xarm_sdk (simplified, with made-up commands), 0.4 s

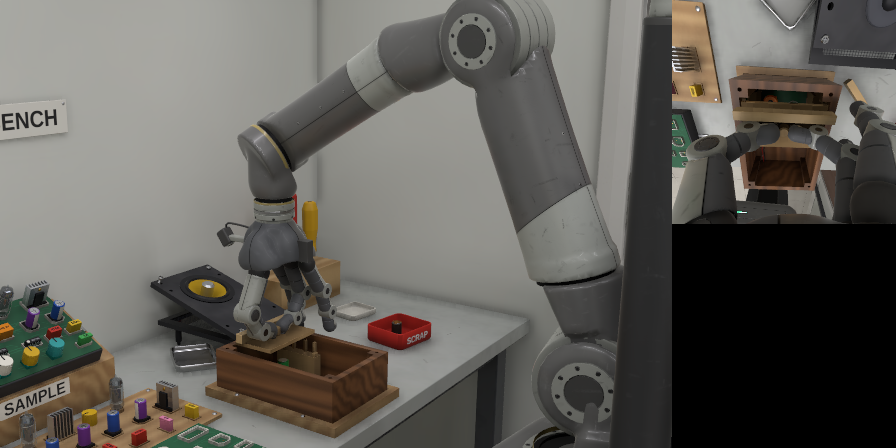R 551 25 888, 0 -1 -100, 13 -99 1, 8, tips 0 -17 157, 30 95 176, 0 15 160, -30 94 177. Base. Camera -342 869 1341, 66 -72 -23, -74 -68 1
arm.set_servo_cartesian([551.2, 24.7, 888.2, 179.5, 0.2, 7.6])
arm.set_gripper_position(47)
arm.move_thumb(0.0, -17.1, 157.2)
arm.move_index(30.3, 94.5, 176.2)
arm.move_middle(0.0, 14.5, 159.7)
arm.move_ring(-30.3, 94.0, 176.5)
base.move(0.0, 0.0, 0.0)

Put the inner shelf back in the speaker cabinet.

arm.set_servo_cartesian([551.3, 24.8, 885.1, 179.7, 0.0, 7.4])
arm.set_gripper_position(0)
arm.move_thumb(0.0, -11.7, 154.7)
arm.move_index(30.3, 94.2, 176.3)
arm.move_middle(0.0, 6.3, 155.6)
arm.move_ring(-30.3, 94.1, 176.4)
